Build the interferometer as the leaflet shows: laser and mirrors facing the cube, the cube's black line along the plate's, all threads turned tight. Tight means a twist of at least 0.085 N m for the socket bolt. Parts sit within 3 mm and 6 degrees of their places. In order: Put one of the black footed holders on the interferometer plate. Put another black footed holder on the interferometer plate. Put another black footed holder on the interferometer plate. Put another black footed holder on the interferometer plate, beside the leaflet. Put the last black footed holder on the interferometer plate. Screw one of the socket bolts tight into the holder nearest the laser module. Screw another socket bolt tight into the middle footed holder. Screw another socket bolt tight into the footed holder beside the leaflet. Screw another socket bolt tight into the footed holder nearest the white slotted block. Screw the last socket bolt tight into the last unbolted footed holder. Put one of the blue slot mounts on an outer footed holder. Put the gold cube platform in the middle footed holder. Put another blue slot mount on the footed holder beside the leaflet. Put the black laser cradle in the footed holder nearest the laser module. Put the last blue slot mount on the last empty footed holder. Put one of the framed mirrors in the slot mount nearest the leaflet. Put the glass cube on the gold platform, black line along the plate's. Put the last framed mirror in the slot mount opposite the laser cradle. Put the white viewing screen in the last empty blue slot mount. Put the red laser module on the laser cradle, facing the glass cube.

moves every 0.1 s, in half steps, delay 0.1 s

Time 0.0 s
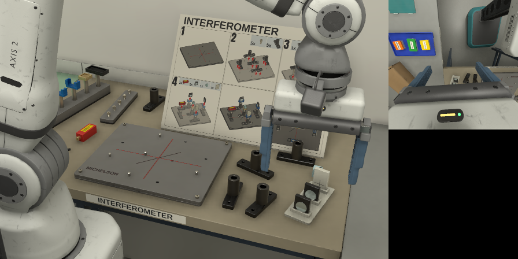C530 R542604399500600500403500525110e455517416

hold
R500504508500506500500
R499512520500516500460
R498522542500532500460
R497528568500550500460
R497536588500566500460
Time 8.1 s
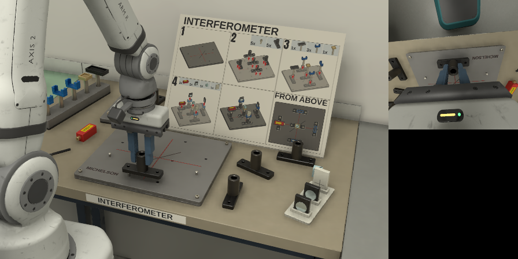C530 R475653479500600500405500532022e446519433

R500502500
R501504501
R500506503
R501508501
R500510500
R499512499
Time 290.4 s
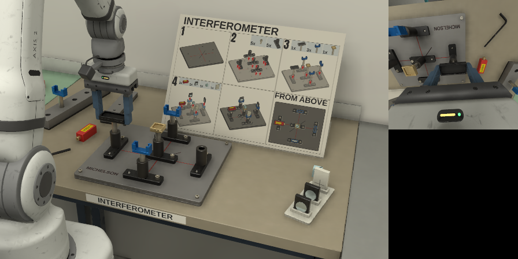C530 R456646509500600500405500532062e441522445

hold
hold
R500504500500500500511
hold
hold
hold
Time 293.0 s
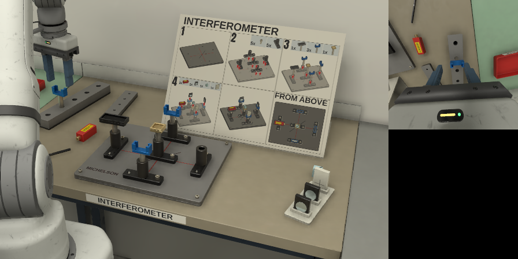C530 R415643555500600499413500549053e424539475

hold
hold
hold
hold
R501506499
R501514499
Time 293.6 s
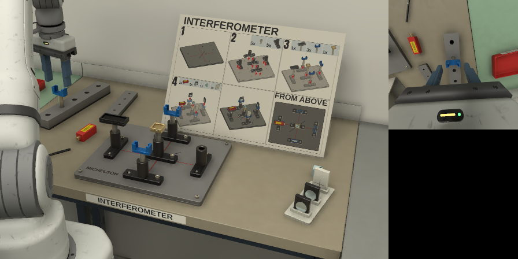C530 R414643556500600499413500549053e424540476

R501526499
R500534500
R500532500
R500522500
hold
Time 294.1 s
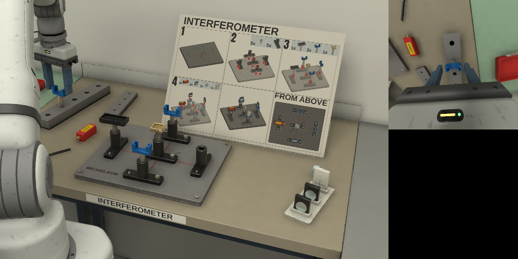C530 R414650556500600499413500549053e424542478

R500502500
hold
R500500500500500500478
hold
hold
hold
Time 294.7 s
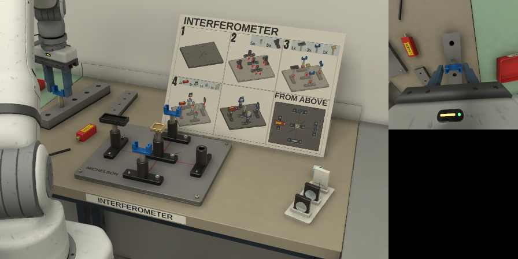C530 R414651556500600499413500549045e424543479

hold
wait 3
R500484500
R500470500
R500458500
R501454499501502501500
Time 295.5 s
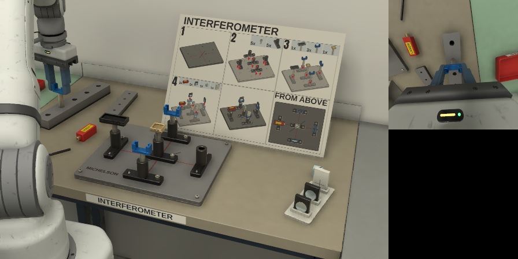C530 R414648556500600499413500549040e424542478

R512452492500506500500
R528452480500512500500
R555454460500522500500
R580456442500534500500
R600456429500542500500
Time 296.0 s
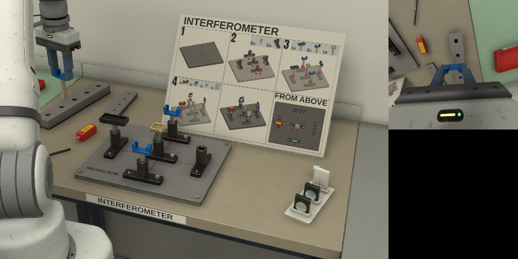C530 R419637553500600500417500556040e427536471

R608458425500546500500
R612460421499548499500
R614462419499548499500
R612464418499548499500
R611466419499548499500
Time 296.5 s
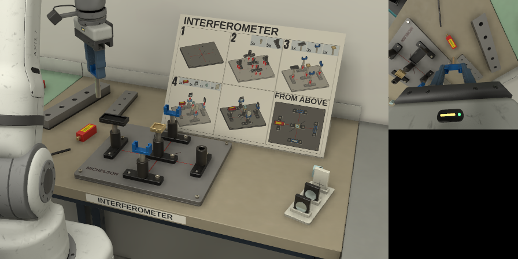C530 R446627534499600500445499584040e437525453

R612472421499548499500
R614480419499548499500
R614490419499548499500
R614498419500548500500
R614514419500548500500
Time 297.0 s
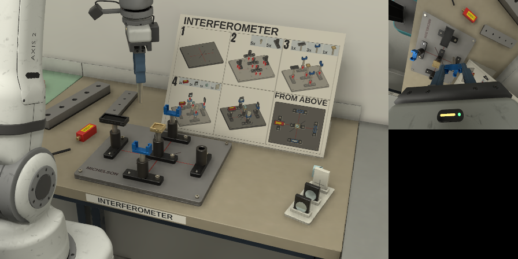C530 R474621514500600500484500599040e443520438

R612530421499548499500
R606548426499544499500
R596558433499540499500
R573556449499530499500
R547544468499520499500
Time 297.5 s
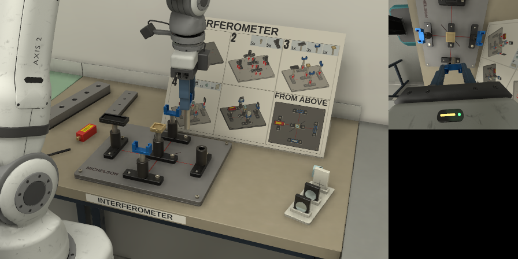C530 R501629496499600501523500597040e452520435

R520526484
hold
R500500500500500500500
hold
hold
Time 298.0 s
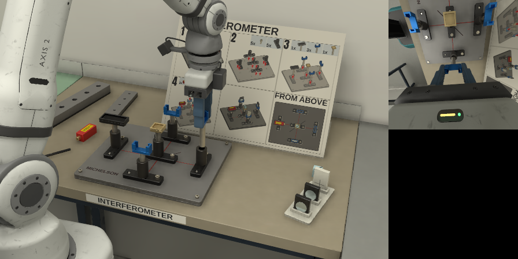C530 R507635492500600500532500595040e456522437

hold
R500500500
R499504501
R499506501
R499508501
R500510500
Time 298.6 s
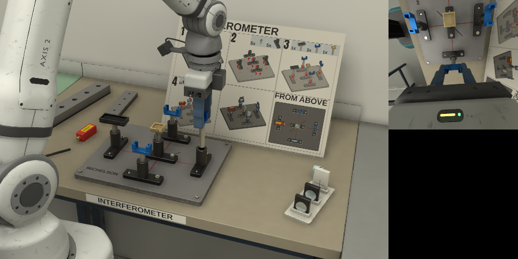C530 R507636492500600500532500595040e457522437

R500512500
R500520500
R500530500
R500536500
R500536500
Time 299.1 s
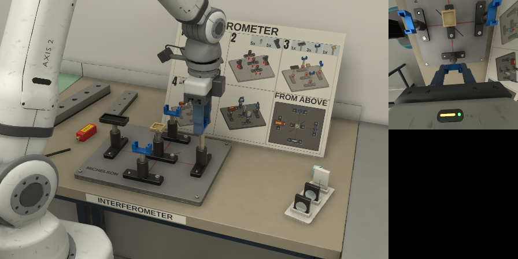C530 R507640492500600500532500595040e459523439

R500530500
R500520500
R500510500
hold
hold
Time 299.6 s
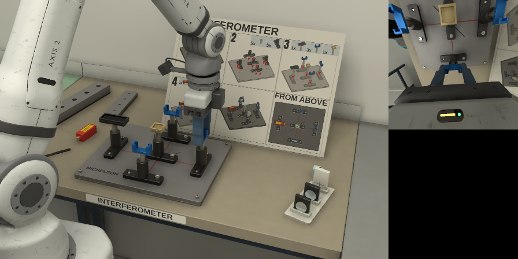C530 R507647492500600500532500595040e461525442

R500504500500500500511
hold
hold
R500502500
hold
hold
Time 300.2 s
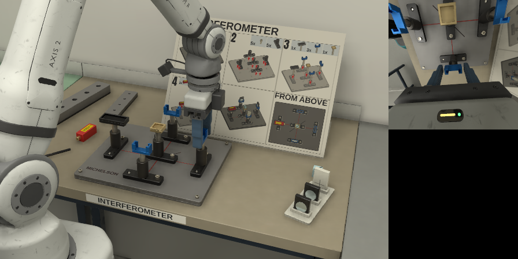C530 R507647492500600500532500595051e461525442

R500492500
R500478500
R500466500
R500462500
R506470497500496500500
